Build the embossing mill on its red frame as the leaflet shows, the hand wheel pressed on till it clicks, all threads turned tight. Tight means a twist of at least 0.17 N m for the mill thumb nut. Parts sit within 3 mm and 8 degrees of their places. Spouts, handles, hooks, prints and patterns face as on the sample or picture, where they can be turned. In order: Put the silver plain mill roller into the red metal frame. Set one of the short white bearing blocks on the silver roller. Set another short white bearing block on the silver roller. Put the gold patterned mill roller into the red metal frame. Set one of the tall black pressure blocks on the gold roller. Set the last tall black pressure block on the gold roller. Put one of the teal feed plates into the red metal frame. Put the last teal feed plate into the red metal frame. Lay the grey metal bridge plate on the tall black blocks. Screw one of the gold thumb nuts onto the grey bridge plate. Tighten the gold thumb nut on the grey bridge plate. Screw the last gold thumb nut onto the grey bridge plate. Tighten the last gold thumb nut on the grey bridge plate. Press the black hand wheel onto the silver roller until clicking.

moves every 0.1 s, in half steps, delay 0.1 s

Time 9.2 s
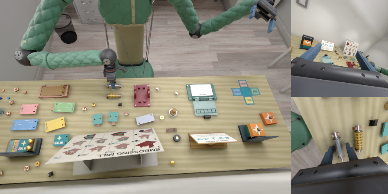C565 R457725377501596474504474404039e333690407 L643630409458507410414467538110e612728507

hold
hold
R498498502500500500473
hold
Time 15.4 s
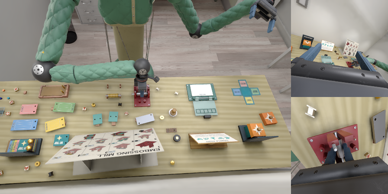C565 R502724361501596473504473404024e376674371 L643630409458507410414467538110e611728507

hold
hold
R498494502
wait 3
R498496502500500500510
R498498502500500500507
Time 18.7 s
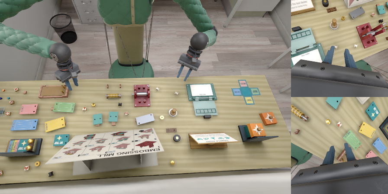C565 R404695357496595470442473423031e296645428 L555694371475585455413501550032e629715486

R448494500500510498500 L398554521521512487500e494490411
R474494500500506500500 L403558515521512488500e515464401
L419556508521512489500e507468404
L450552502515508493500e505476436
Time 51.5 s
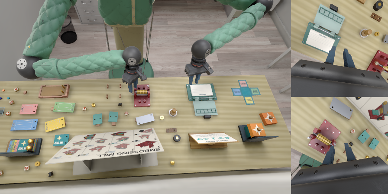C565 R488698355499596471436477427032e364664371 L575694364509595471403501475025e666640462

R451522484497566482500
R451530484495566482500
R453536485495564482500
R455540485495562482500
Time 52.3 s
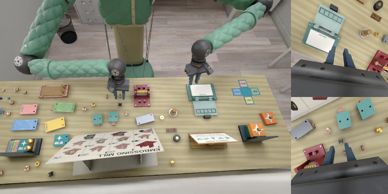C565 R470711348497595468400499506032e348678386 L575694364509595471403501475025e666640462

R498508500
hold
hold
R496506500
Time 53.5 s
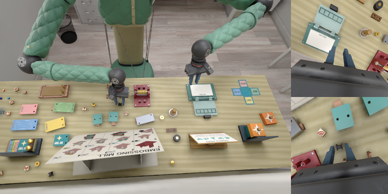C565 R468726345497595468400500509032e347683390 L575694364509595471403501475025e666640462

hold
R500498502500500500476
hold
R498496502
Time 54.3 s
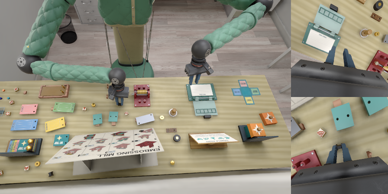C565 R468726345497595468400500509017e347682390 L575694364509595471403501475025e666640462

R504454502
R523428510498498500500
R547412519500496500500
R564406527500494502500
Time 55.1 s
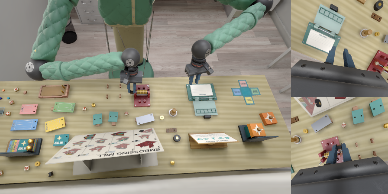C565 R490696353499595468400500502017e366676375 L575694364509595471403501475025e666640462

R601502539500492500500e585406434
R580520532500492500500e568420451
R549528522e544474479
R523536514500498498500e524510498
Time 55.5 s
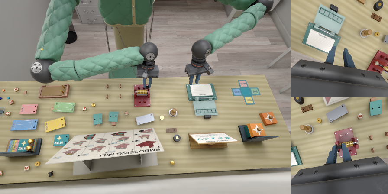C565 R510697360500594467400499497017e385660363 L575694364509595471403501475025e666639462

R508536505500498498500
R500520502
hold
R498498502
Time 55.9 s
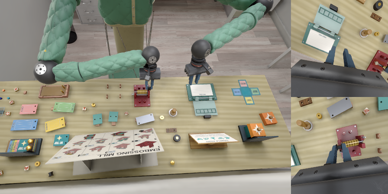C565 R512704361501595468400500496017e387662363 L575694364509595471403501475025e666640462

hold
hold
hold
R498498504
R498500506
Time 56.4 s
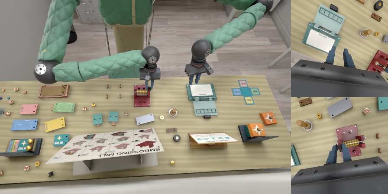C565 R512704361501595468400500496017e387662363 L575694364509595471403501475025e666639462

R497504508
R498506506
R498506502
R498506500
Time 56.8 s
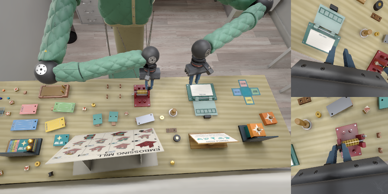C565 R512705362501595468400500496017e387663363 L575694364509595471403501475025e666639462

R498506502
R498506502
R500508502
R500508502
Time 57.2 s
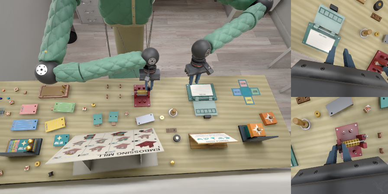C565 R512707362501595468400500496017e387664364 L575694364509595471403501475025e666639462

R498506504
R498506504
R498508502
R498508502
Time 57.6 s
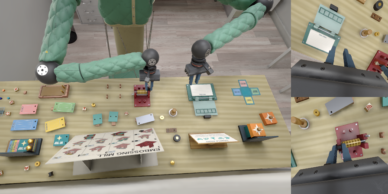C565 R512709362501595467400500496017e387665364 L575694364509595471403501475025e666639462

R498506502
R498506502
R498504502
hold
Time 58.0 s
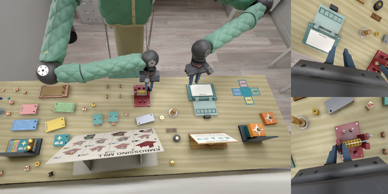C565 R512712362501595468400500496017e387666364 L575694364509595471403501475025e666639462

hold
hold
R498498502502500498510
R498498502502500498508
R498498502500500500500
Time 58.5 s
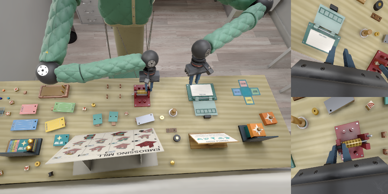C565 R512712362502595468400500496026e386667365 L575694364509595471403501475025e666639462

R500498502
hold
hold
hold
R498476502500500500507
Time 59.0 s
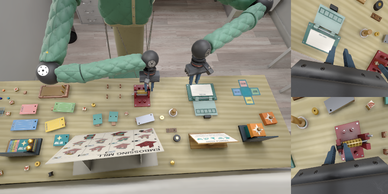C565 R512712362501595468400500496025e387667365 L575694364509595471403501475025e666639462

R494454498500502500500
R473438482500506498500
R450432464500510498500
R426442444500514498500
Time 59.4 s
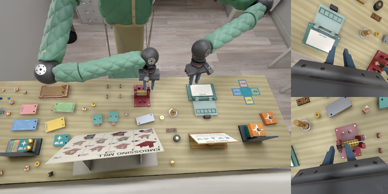C565 R510704360501595468400500498032e385663364 L575694364509595471403501475025e666639462

R411458429502516496500e421470514
R405468425502518496500e414474520
R405470425500518496500e422476522
R403474429500518498500
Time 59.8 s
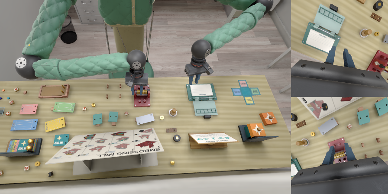C565 R492694345500595469401503510032e367656367 L575694364509595471403501475025e666640462

R399476432500520498500
R398480436500520496500
R394484438500520496500
R392490444500520498500
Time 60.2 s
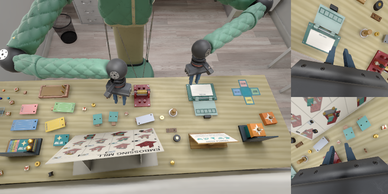C565 R471689330498595470403505524032e349652374 L575694364509595471403501475025e666639462

R390492444500520498500e437486538
R389496448500520496500e443486538
R388496448500522496500e441490542
R387498450500522496500e451492539
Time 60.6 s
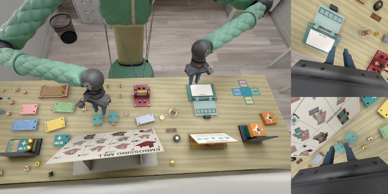C565 R447688317496596471408507539032e334649383 L575694364509595471403501475025e666639463

R387496450500522498500
R385498450500522498500
R387498450500520496500
R387498450500520498500
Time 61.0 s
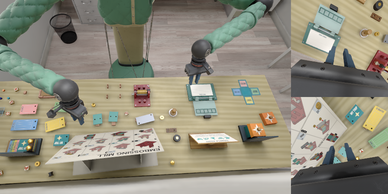C565 R422688305493596473416509554032e322646393 L575694364509595471403501475025e666639463

R389500448498520498500
R392504440498520498500e485492513
R398512434498520498500
R417522424498518498500
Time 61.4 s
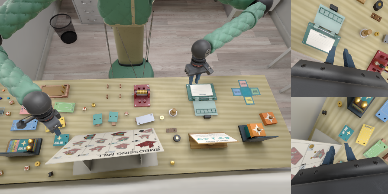C565 R398689293491596474425511566032e315644399 L575694364509595471403501475025e666639463

R434538413500514498500
R467554405500508500500
R495564403498504502500
R513566407
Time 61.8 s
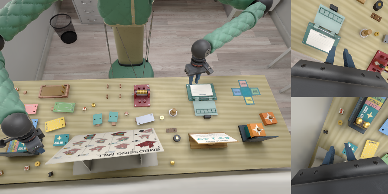C565 R383697274490597476433512573032e320647395 L575694364509595471403501475025e666639463

R518564417498500500500
R514556447
R506544476
R500522494
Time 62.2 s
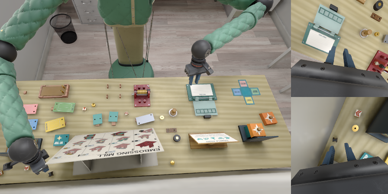C565 R385710258490596476434512574032e334653384 L575694364509595471403501475025e666639463

hold
R502498502
hold
hold
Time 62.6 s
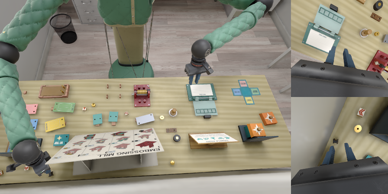C565 R386715256490596475434512574032e335654384 L575694365509595471403501475025e666639463

hold
R500498502
R500498502
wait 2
R500498500
R500500496
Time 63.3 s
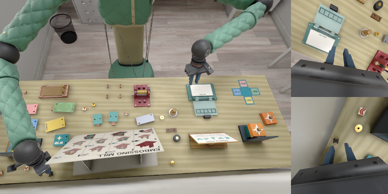C565 R386715256490596475433512574032e336654384 L575694364509595471403501475025e666639463

R501502492
R501504492
R500504494
R500506496
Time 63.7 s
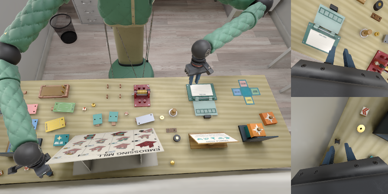C565 R387716254490596475433512574032e337654383 L575694364509595471403501475025e666639463

R500506496
R498506496
R498506496
R500506496
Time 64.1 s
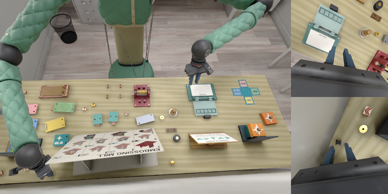C565 R387718252490596475434512574032e339655382 L575694364509595471403501475025e666639463

R502506496
R500508496
R498508498
R496508500
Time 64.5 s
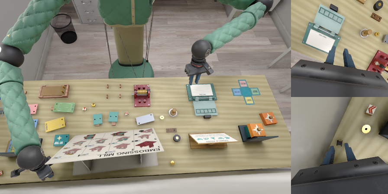C565 R387721251490596475433512574032e341656381 L575694364509595471403501475025e666639463

R496508500
R498508500
R500508500
R498508500
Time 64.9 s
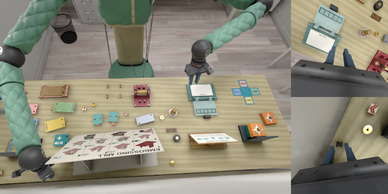C565 R387723251490596475433512574032e341657381 L575694364509595471403501475025e666639463

R498508500
R498508500
R498508502
R498508502
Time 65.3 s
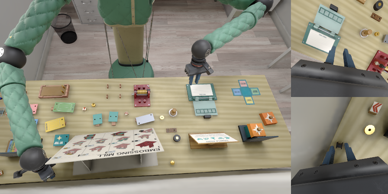C565 R387725250490596475433512574032e342658380 L575694364509595471403501475025e666639463

hold
R500500502
hold
R498498502
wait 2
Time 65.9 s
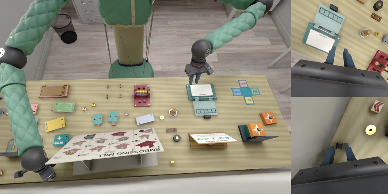C565 R387726250490596475433512574032e343658380 L575694364509595471403501475025e666639463

R500498502500502500476
hold
hold
hold
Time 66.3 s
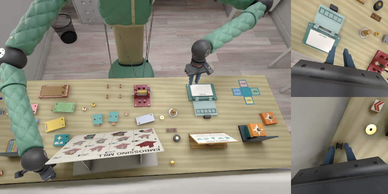C565 R387727250490596475434512574032e343659380 L575694364509595471403501475025e666639463

hold
hold
hold
hold
R498476504
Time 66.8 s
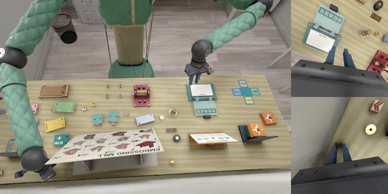C565 R387727250490596475434512574017e343659380 L575694364509595471403501475025e666639463

R497454510
R493434536e473476510
R489424565e446470530
R486420589500498500500
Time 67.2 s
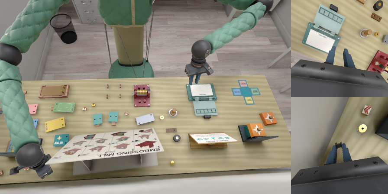C565 R386716255489596474434512574017e338655382 L575694364509595471403501475025e666639463

R493428602
R514438605502494500500
R541450603504488500500
R569464599504482502500
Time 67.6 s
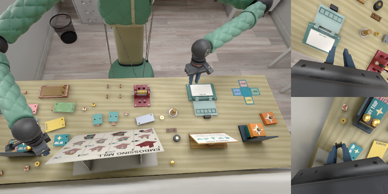C565 R388701277490596474431512571017e322649394 L575694365509595471403501475025e666639463

R586478591504480502500
R598488583504476502500
R605494578504474502500e522504480
R609498574504474502500
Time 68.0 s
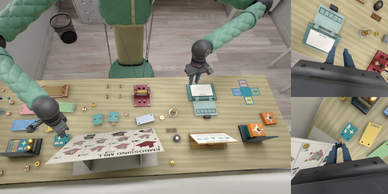C565 R407697296492596474420509559017e319649397 L575694364509595471403501475025e666639463

R607498572504476502500
R609500572502476502500
R609498572502476502500
R603498572502476502500
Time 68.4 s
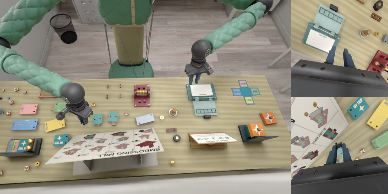C565 R431698311494597474410506544017e325650391 L575694364509595471403501475025e666639463

R605498576502474502500
R601498575502476502500e555512460
R600498581502476502500e561510458
R596498583502476504500
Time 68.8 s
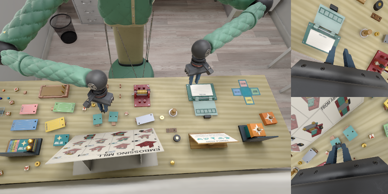C565 R454698327497597475404504527017e335653384 L575694364509595471403501475025e666639463

R594498587502476502500
R588498589500478502500
R588498593500480502500
R582498590502480502500
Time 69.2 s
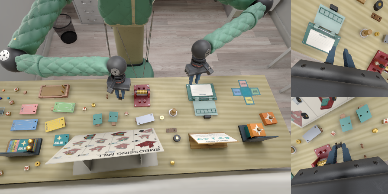C565 R472698343499597475401502511017e349657376 L575694364509595471403501475025e666639463

R574498586502480502500e572512469
R557506566500486502500e558512476
R537514545500492500500e541514487
R518526523e520518497
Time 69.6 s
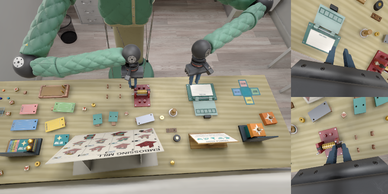C565 R490699362500597475400499497017e364660369 L575694364509595471403501475025e666639462

R503532510500498500500e508522505
R498522504
hold
hold
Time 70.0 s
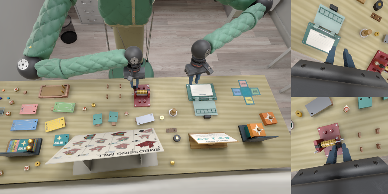C565 R491705364500597475400499496017e366663370 L575694364509595471403501475025e666640462

hold
hold
R500500498500500498500
R501502492
